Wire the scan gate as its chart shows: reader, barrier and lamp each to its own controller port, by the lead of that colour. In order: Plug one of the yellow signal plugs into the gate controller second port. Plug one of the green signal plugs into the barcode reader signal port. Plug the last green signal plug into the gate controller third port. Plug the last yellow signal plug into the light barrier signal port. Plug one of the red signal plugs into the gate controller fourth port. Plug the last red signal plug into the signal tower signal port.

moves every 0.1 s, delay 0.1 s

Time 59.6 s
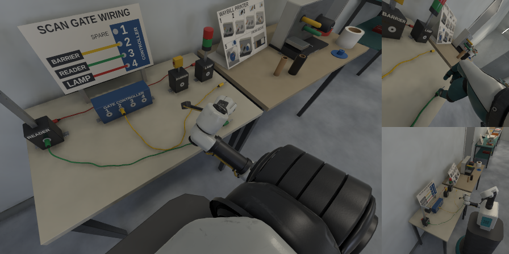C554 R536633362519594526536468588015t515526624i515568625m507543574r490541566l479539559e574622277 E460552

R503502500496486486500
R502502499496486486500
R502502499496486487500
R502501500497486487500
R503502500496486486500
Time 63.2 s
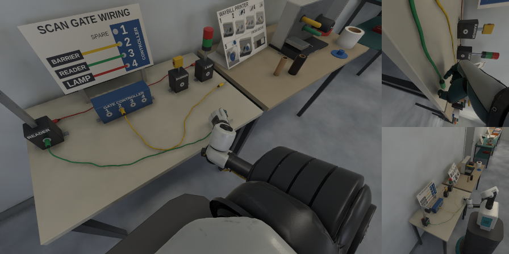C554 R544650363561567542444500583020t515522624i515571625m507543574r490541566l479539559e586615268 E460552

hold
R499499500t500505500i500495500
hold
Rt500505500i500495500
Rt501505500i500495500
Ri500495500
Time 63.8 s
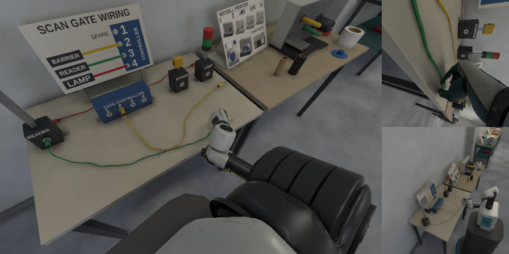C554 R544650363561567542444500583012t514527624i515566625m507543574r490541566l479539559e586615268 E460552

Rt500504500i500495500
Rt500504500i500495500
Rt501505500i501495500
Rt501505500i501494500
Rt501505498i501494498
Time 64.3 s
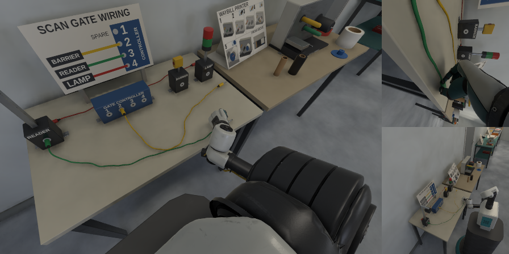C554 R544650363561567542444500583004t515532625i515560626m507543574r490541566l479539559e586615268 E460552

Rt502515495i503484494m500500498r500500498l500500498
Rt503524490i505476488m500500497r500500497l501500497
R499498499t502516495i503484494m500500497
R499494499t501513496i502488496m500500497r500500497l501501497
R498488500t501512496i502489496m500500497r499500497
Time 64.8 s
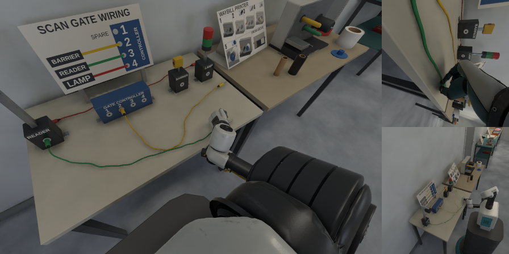C554 R544650363561567542444500583002t515533624i516558625m507543571r491540563l479539557e586615268 E460552

R497481500500499500500m500500497l500500498
R494476500500497499500m500500497r500500497l500500498
R489475499500494499500
R480477499500491500500i502488496m500500497r500501497l500501498
R472481499500487500500
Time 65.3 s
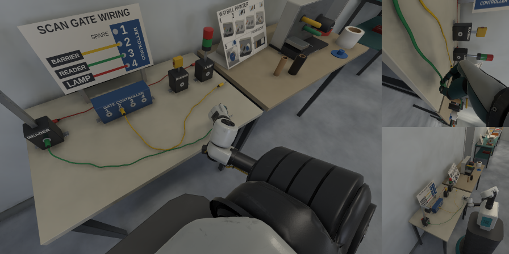C554 R541640363559567546439500579003t515533624i516559625m507543567r490540559l479540553e590611273 E460552

R466485499500484500500m500500497l500501498
R463488498500482500500m500501498r500501498
R460490498500480500500t501515495i502485494l500501499
R460491499500480500500t502517494i503482493m500501499r500501499
R460491499500480500500t502520493i503480492r499501500
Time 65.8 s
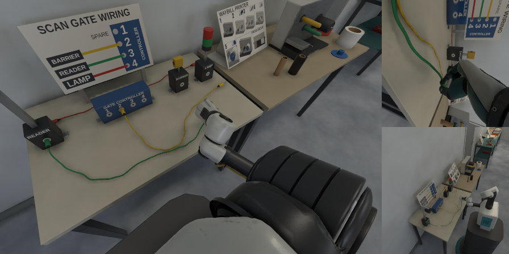C554 R523634363543567561418500558003t515533624i516559625m507544563r490542556l478542551e579620270 E460552

R460492499500480501500t503523491i504478490
R460493499500480501500t503525490i505475489
R461493499500480500500t503526489i505474488
R461494499500480500500
R462495500499480500500
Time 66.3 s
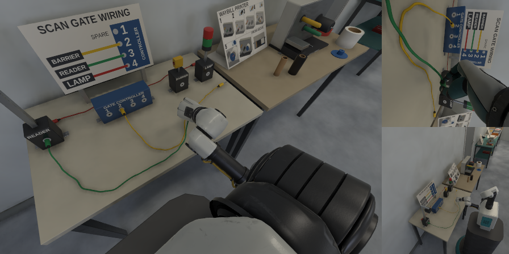C554 R503631363520566572404500526002t515534624i516558625m507545563r489542556l478542551e566627271 E460552

R461495500499480500500
R462495500500480500500
R461496500500480501500
R462497500500480501500
R462497500500480500500
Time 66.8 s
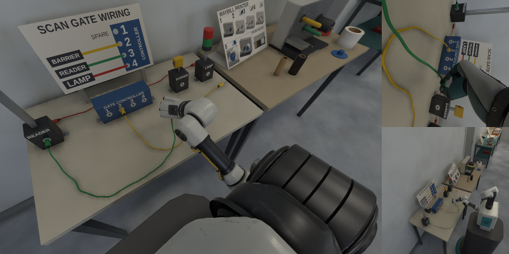C554 R483629363494567574400500492002t515534624i516558625m507545563r489542556l478542551e554629278 E460552

R462498500500480500500
R462499500499481500500
R461499500499480500500
R464499500499481500500
R469500501500484500500
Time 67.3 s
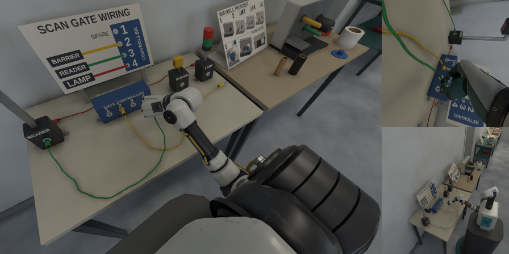C554 R463629363469567568409500458002t515534624i516558625m507545563r489542556l478542551e539629287 E460552

R476500500500488501500
R482499499500491501500
R490498499500494500500t503519493i503481492r500501499
Rt503511497i502488496
hold
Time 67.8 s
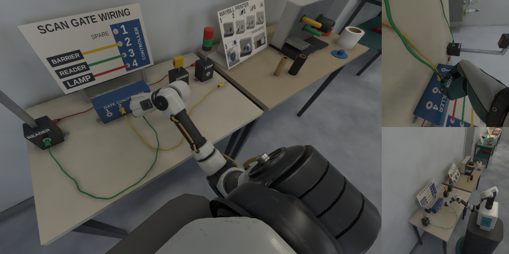C554 R453630363458567561418500443003t515534624i516559625m507545563r490543556l478542551e533627291 E460552

Ri502488496
Rt501512496
hold
hold
hold
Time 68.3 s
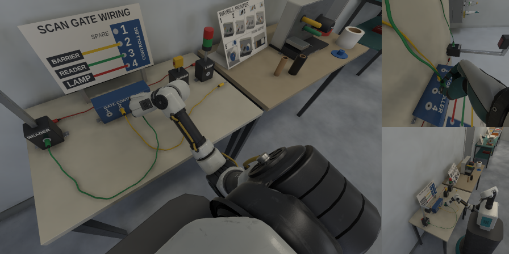C554 R453630363458567561418500443003t515533624i516559625m507545563r490543556l478542551e533627291 E460552

hold
hold
R500498498
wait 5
R498509501
R496520504499500500500
R495527506
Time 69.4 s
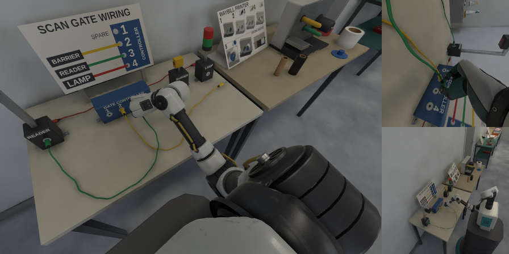C554 R452634364458567561418500443003t515533624i516559625m507545563r490543556l478542551e533628290 E460552

R495524507
R495515505
R496504504
R496498504
R497498504
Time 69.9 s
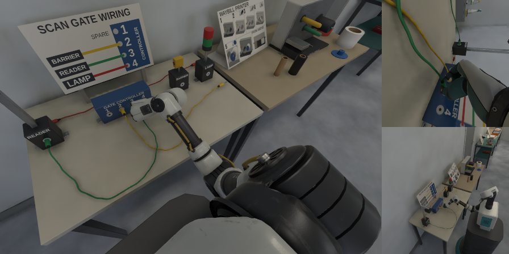C554 R450641367458568561418500443003t515533624i516559625m507545563r490543556l478542551e530628290 E460552

R496499505
R495498506
R495498506
R495498505
hold
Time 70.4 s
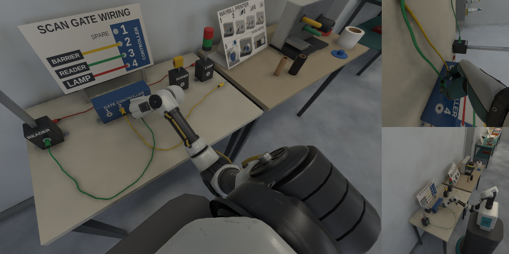C554 R448641371458568561418499443003t515533624i516559625m507545563r490543556l478542551e528626293 E460552

hold
hold
R499498501t501513496i502487495
R498498504t501514496i502486495
R497498507
R496498508t502515495
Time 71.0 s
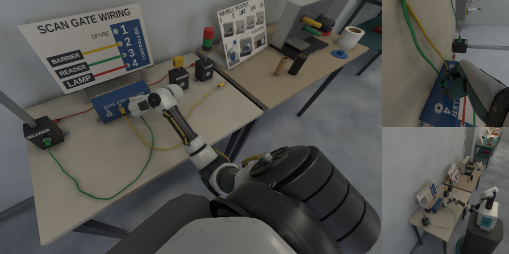C554 R447641372458568560418499443003t515533624i516558625m507545563r490543556l478542551e527625294 E460552

R495497509t502518493i503483493
R494497511t502521492i504479491
R494499511t502524490i504476489
R494498512t502526489i505473487
R493498512t501528487i503469484
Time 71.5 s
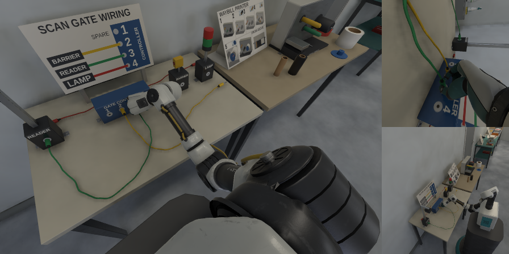C554 R445641376458568560418499443002t518535623i519559626m507545563r490543556l478542551e524624298 E460552

R493498512t502529486i504468483
R495498510
hold
hold
R499498503
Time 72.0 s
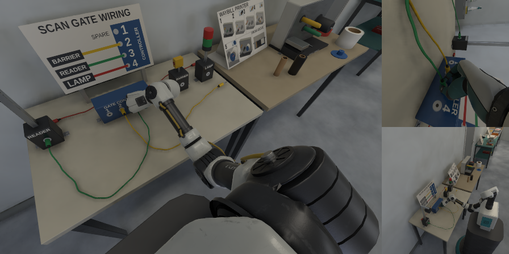C554 R444641378458568560418499443001t517536623i516559625m507545563r490543556l478542551e522623299 E460552

R500498500
R501498498
R501497496
R501497496
R501497496
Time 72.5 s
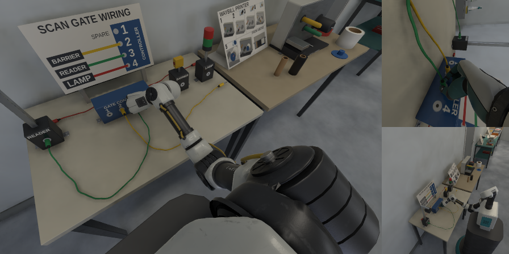C554 R444641376458568560418499443002t516535623i516559625m507545563r490543556l478542551e524624297 E460552

hold
hold
Rt502516495i503483494
Rt501500500i500499500
R501498497t500498500i500502500
Rt500496500i499504500
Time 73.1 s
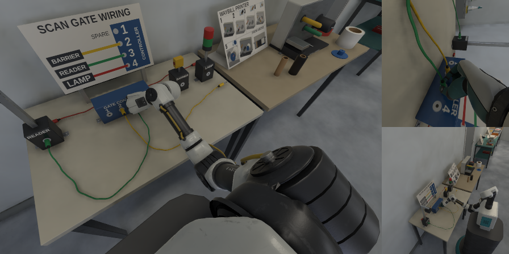C554 R444641376458567561418499443005t515533624i515561626m507545563r490543556l478542551e524624297 E460552

Rt500493500i500507500m500500502r500499502l500499501
Rt500493500i500507499m500497504r501496503l501497503
Ri500504500m499499507r500499505l500499504
Rt500499500m499500506r500499503l500499503
Rm500501506r500501505l500501504
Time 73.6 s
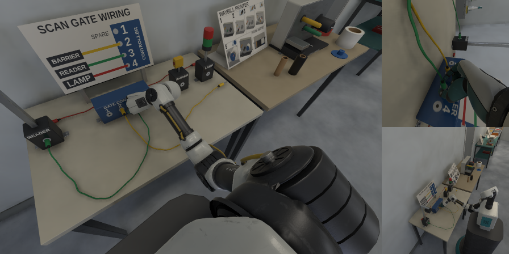C554 R444641376458568561418500443015t515526624i515569626m506543569r490541560l478540555e524624297 E460552

R500498499m500500502l501499504
Rm500500502r500501503l501499504
R500498500m500500502r500500502
R500497499
R500495498r500499501
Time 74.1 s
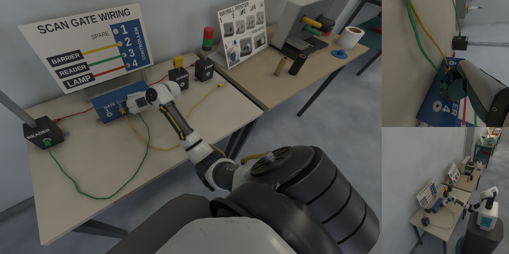C554 R444641376458568561418499443015t515526624i515568626m506543573r490541565l479539559e524624297 E460552

R502492495r500499501
R506488493
R512484494500503499500
R519482497500506500500
R527484504500510500500
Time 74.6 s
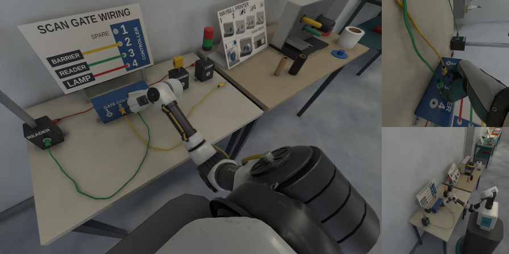C554 R449635374461568562415500447015t515526624i515568626m507543574r490540566l479539560e528625296 E460552

R536489512500514500500
R541491519500518500500
R544494523500520500500
R544496525501520500500
R545497525501520500500
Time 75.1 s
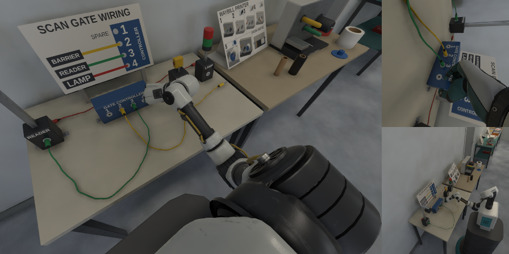C554 R470632384481568571403499474015t515526624i515568626m507543574r490540566l479539560e544624298 E460552

R545497525501521500500
R545498525501521499500
R544499525501521499500
R544499526501521500500
R545500526500520500500
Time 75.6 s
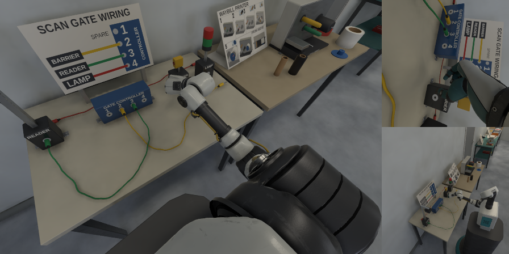C554 R494632398507568573400500510015t515526624i515568626m507543574r490540566l479539560e558619300 E460552

R545501526500520499500
R545501526501521499500
R545502526501521499500
R545503526501521500500
R545504527501521500500
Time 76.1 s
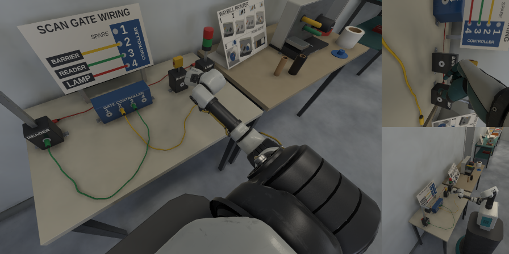C554 R518633412532568566410500544015t515526624i515568626m507543574r490540566l479539560e565614304 E460552

R544504527501521499500
R545505527500521499500
R543505525500519499500
R538505522501517499500
R530503517501514500500
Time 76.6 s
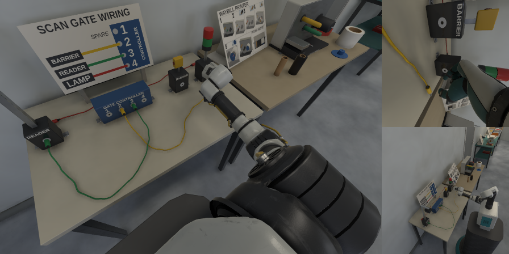C554 R540636425553567552430500571015t515526624i515568626m507543574r490540566l479539560e562611310 E460552

R520502511500510500500
R511500506500506499500
hold
hold
hold
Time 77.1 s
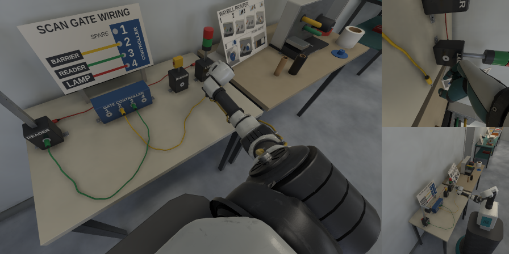C554 R546638428558567546438500578015t515526624i515568626m507543574r490540566l479539560e559610313 E460552

hold
hold
R500504499t500496501i500503500
R499509499
R499516498
R499519498t500499500
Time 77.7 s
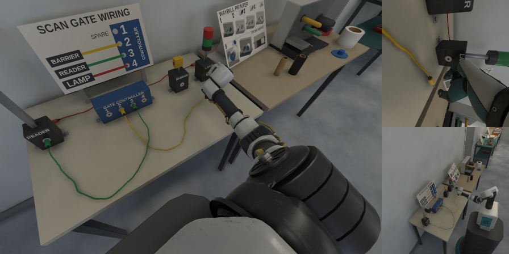C554 R546642428558567546438500578019t515523625i515571626m507543574r490540566l479539560e557611312 E460552

R499521498500499500500
R499517499
R500511499
R500506498
hold
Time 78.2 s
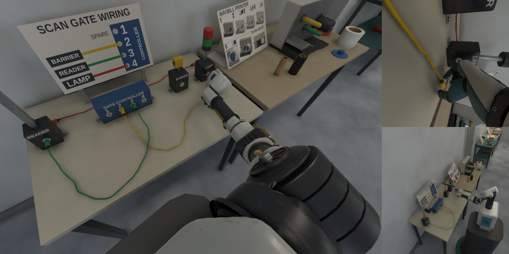C554 R546650428558567547437500578020t515522625i515571626m507543574r490540566l479539560e554613311 E460552

R500499498
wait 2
Rt500506500i500494500
hold
Rt500506500i500494500
Rt500505500i500493500
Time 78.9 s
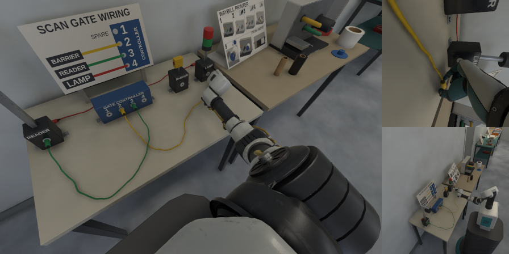C554 R546650428558567547437500578012t515528625i515567626m507543574r490540566l479539560e554613311 E460552

Rt500505500i500493500
Rt501505500i501493500
Rt500505500i501492500
Rt500503500
Rt501510496i502487495m500500499r500500499l500500499
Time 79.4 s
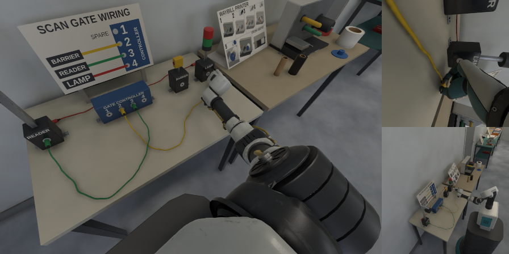C554 R546650428558567547437500578004t515532625i515560627m507543574r490540566l479539560e555613311 E460552

Rt502521492i504478490m500500497r500500497l501500497
Rt504529487i506471485
Ri505472487m500500497r500500497l501501497
R500497499m500500497r500500497l501500497
R500493499m500500497r500500497l500500498
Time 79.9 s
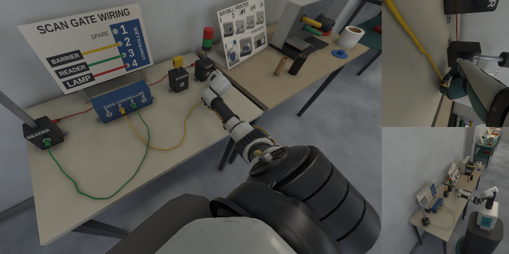C554 R546650428558567547437500578002t515534624i516559626m507543570r490540562l479539555e555613311 E460552

R499487498i505471486m500500497r500500497l500500498
R499479498t503524490i504474488m500500497r500500497l500500498
R497474497501497500500t502516495i502482493m500500497l500501498
R495472495500494499500t501513496i502486495m500500497r500501498l500501498
R491475491500490498500t502513496m500500497
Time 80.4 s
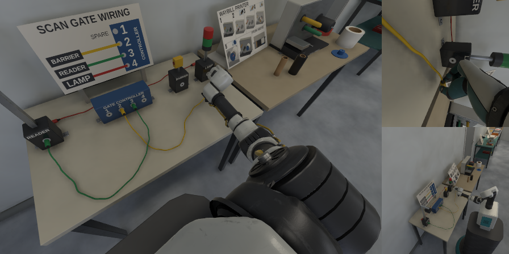C554 R545641427556567549434500575003t515533624i516559626m507544565r491540558l479540552e559611311 E460552

R487480488500485497500m500501498l500501499
R484485485499482497500r499501499
R483487485499481497500t502515495i503485494m500501499l500501499
R483489484499480496500t502518494i503482493r499501499
R483490484499480496500t502521493i504479492r500502499
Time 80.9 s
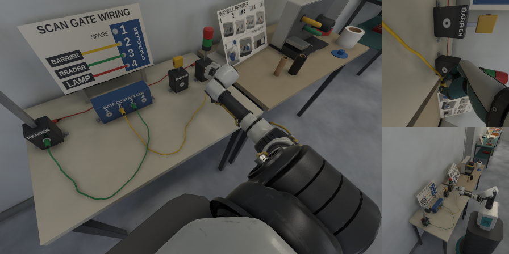C554 R537634421543564564415506552003t515533624i516558626m507545563r490542556l478541551e571607308 E460552

R483491485499480496500t502524491i504477490
R483491485500480497500t503526489i504474488
R483492485499480497500t504528488i502471486
R483493485499480497500
R483493485499479496500t505528488
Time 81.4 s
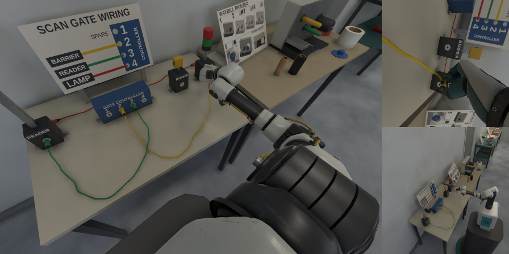C554 R527631415523562575403512520002t514534624i516558626m507545563r490543556l478541551e581599308 E460552

R483494485499480496500i505472486
R484494486499480497500
R484496486499480497500
R484496486499480496500
R483497486499480496500
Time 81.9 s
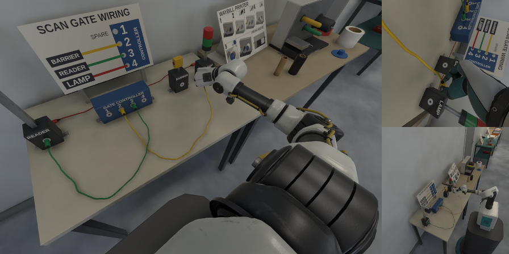C554 R518629408500562578403519485002t515534624i516558626m507545562r490543556l478541551e587591310 E460552

R483497486499480497500
R483498486499480497500
R484498487499481496500
R485499488499483496500
R488499491499486498500t505525490i505475489
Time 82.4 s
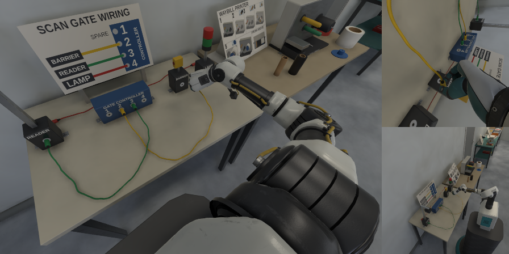C554 R509629401478564574415525454002t515534624i516558626m507545562r490543556l478541551e584591313 E460552

R492499494500490499500t504517495i503483494
R495499496500494499500t503513496i502487496
hold
Ri502486495
hold
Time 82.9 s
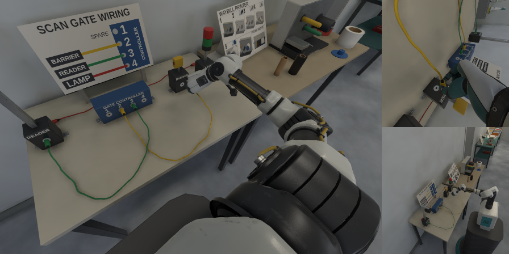C554 R507629400472565571420525445003t517534624i515559626m507545562r490543556l478541551e582592314 E460552

hold
hold
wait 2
R498509502500499499500
R496520505499498499500
R494526506499497499500t500513496
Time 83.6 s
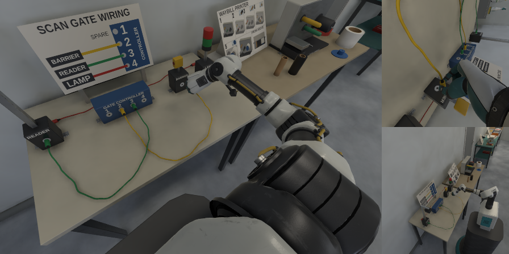C554 R506634401471565570421526444003t517534624i516559626m507545562r490543556l478541551e577596314 E460552

R494524506499497499500
R495515505
R496505504
R497498503
R496498503
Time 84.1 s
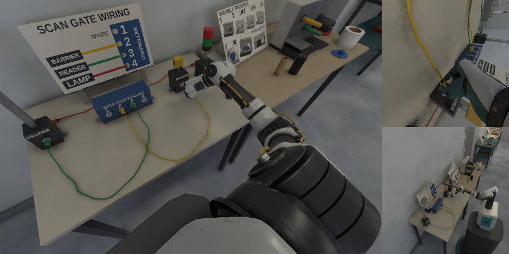C554 R504641404470566569423526442003t517534625i516559626m507545562r490543556l478541551e569602315 E460552

R496498504
R495498506
R495498506
R495498505t499514495
R497498503
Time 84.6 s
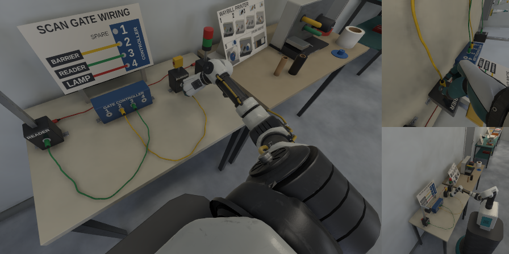C554 R502641407470566569423526442003t516534624i516559626m507545562r490543556l478541551e563604316 E460552

hold
hold
hold
hold
R499497501t501515495i503484494
R498497503t501516495i503483494
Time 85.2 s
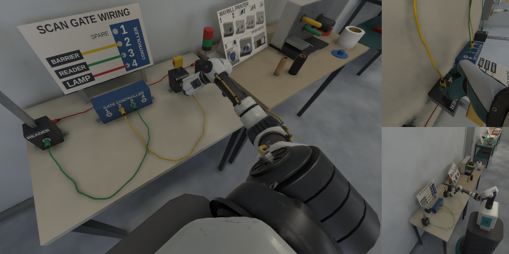C554 R501641407470566569423526442003t515534624i516559626m507545562r490543556l478541551e562604317 E460552

R497497506
R497497508
R495497509t501518494i503482493
R494497511t501521492i504478491
R492497513t501523491i504475489
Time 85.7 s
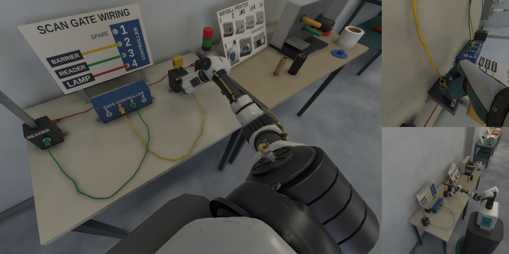C554 R500641411470567568423525441002t516535624i517559626m507545562r490543556l478541551e557604320 E460552

R492498513t501525489i502470485
R493498511t501525488i498466482
R492496511t504529486i504464481
R495496508
Rt505530486
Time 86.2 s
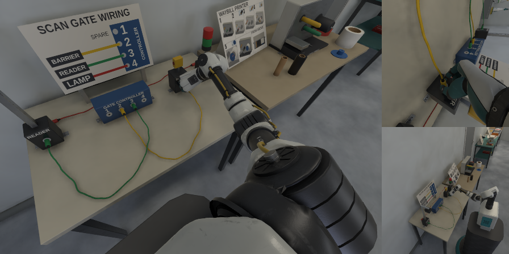C554 R498641414470567568423525441001t515537623i517560626m507545562r490543556l478541551e552603322 E460552

R497496505
hold
hold
R496496506
R495496508
hold
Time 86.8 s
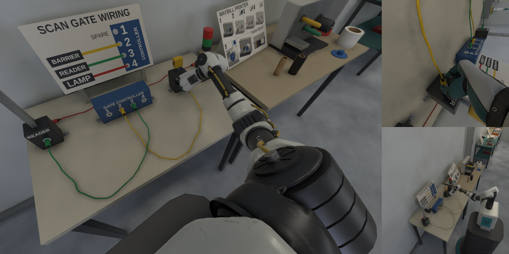C554 R498641414470567568423525441001t515537623i517560626m507545562r490543556l478541551e551603322 E460552

hold
R497496504
R499497501
R500497498
R501497496
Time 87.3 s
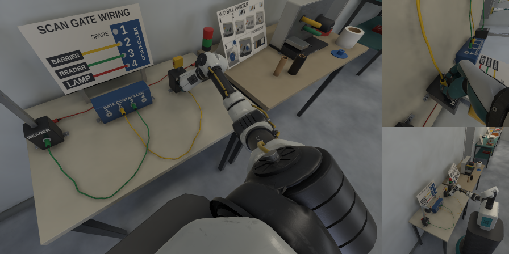C554 R498641414470567568423526441001t514537623i517560626m507545562r490543556l478541551e553604321 E460552

R501497496
hold
R500497497t506528487i506468484
Rt506529486i506467483
Rt507531486i507465482
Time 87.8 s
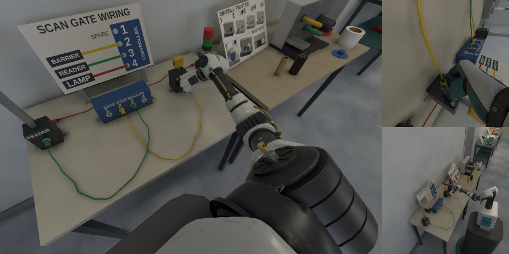C554 R498641413470566569423526442001t513536623i516560626m507545562r490543556l478541551e554604320 E460552

Rt503516494i503481493
Rt501500500i501500500
Rt500498500i500502500
Rt500496500i500504500
Rt501491500i500508499m500500502r500499502l500499501
Ri500508499m500497504r500496503l501498505
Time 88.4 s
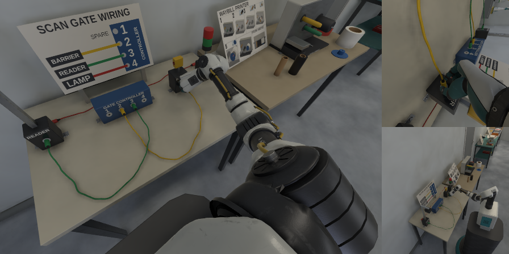C554 R498641413470566569423526442007t513532624i516564626m507545563r490543556l478541551e555604320 E460552

Rt502495500i500504499m500500505r500499505l500499504
Ri499500500m500500506r500499503l500499503
Rt501500501m499500506r500501505l500499504
R500498499m499500506l501499504
Ri500499500m500499503l501500504
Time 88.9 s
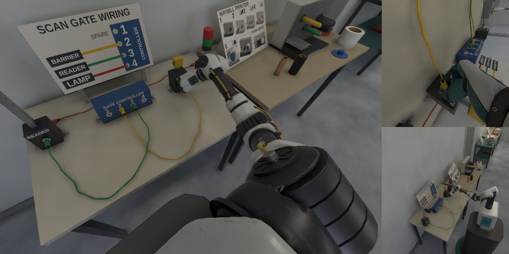C554 R498641413470566569423526442015t515526624i515569626m506543571r490541562l478539557e554604320 E460552

Rm500500502r500500502
R500497498
R501495497r500499501
R502491494r500499501
R504486491499501500500
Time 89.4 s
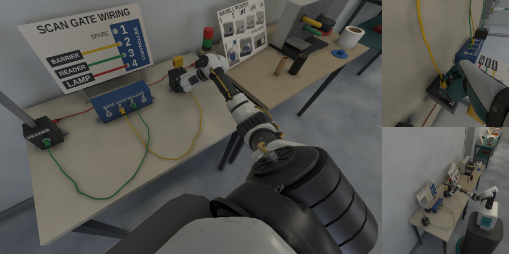C554 R499640412470566569423526442015t515526625i515569626m506543574r490540566l479539560e556604320 E460552

R504482488498502501500
R502481485496505502500
R496483483493508504500
R491486483490511505500
R488488484488513506500
